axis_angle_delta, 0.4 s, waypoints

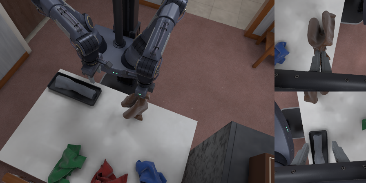R 381 63 1131, 0 0 -100, 100 0 0, 55. L 380 308 1112, 0 0 -100, -100 0 0, 2. Base. Camera 799 403 1940, -45 -13 -88, -36 93 5

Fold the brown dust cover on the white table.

right position: 0.0 -1.3 1.5; rotation: -0.60 0.71 0.35 0.1
left position: 0.0 0.0 0.0; gripper: 0.0
base: 0.0 0.0 0.0
